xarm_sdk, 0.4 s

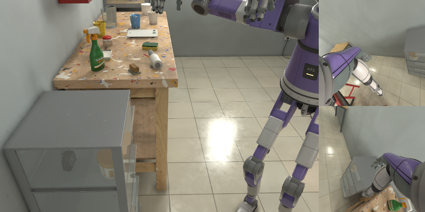R 383 -448 581, 4 -3 -100, 100 -5 4, 84, tips 15 -3 124, 21 95 126, 4 97 125, -12 97 122. L 481 -64 644, 0 0 -100, -100 0 0, 96, tips 15 12 123, 21 -106 124, 4 -106 125, -13 -107 122. Camera 1116 205 780, -61 -58 -54, -69 72 0
right.set_servo_cartesian([382.5, -447.9, 580.6, 177.6, 1.8, 87.1])
right.set_gripper_position(743)
right.move_thumb(15.1, -2.8, 124.4)
right.move_index(21.0, 95.3, 125.6)
right.move_middle(4.0, 96.9, 125.3)
right.move_ring(-12.5, 97.0, 121.7)
left.set_servo_cartesian([480.6, -63.8, 644.1, -180.0, -0.2, -90.1])
left.set_gripper_position(850)
left.move_thumb(15.1, 12.0, 123.1)
left.move_index(21.1, -105.7, 124.2)
left.move_middle(4.0, -106.2, 125.3)
left.move_ring(-12.5, -106.9, 121.6)

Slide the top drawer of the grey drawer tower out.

right.set_servo_cartesian([431.2, -441.3, 507.3, 166.6, 8.1, 75.6])
right.set_gripper_position(418)
right.move_thumb(15.1, 18.0, 124.4)
right.move_index(21.0, 77.0, 125.6)
right.move_middle(4.0, 77.5, 125.3)
right.move_ring(-12.5, 77.4, 121.7)
left.set_servo_cartesian([480.7, -63.6, 644.7, -179.9, -0.2, -90.1])
